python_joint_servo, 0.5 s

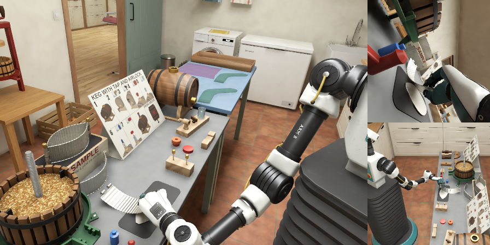R joints 24 1 50 -80 -88 79, 457 -415 51, -32 -70 -64, 37 -71 60, 0, tips 15 39 124, 24 52 125, 6 52 125, -10 40 61, -21 40 55. Torso joints 353. Base. Camera 757 106 683, -55 -69 -48, -80 59 8
arm.servo_j([0.411, 0.023, 0.874, -1.400, -1.541, 1.381])
arm.gripper.move(0.000)
arm.move_thumb(0.015, 0.039, 0.124)
arm.move_index(0.024, 0.052, 0.125)
arm.move_middle(0.006, 0.052, 0.125)
arm.move_ring(-0.010, 0.040, 0.061)
arm.move_little(-0.021, 0.040, 0.055)
torso.move(0.353)
base.move(0.000, 0.000, 0.000)

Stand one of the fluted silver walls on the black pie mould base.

arm.servo_j([0.313, 0.045, 1.105, -1.291, -1.505, 1.443])
arm.move_thumb(0.017, 0.054, 0.118)
arm.move_index(0.022, 0.045, 0.122)
arm.move_middle(0.006, 0.044, 0.121)
arm.move_ring(-0.010, 0.041, 0.058)
arm.move_little(-0.021, 0.041, 0.052)
